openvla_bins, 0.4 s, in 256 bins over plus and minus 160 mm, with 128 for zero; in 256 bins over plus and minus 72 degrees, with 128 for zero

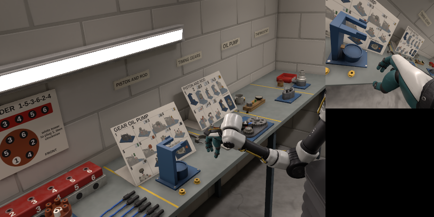R 228 198 1386, 0 90 43, -35 -40 85, 37, tips 15 21 124, 23 73 125, 6 73 125, -10 40 66, -21 39 60. Base. Camera 1695, -9 -92 -38

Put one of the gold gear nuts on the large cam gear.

88 171 142 124 127 121 99 128 128 128 128 128 128 128 128 128 128 128 128 128 128 128 128 128 128
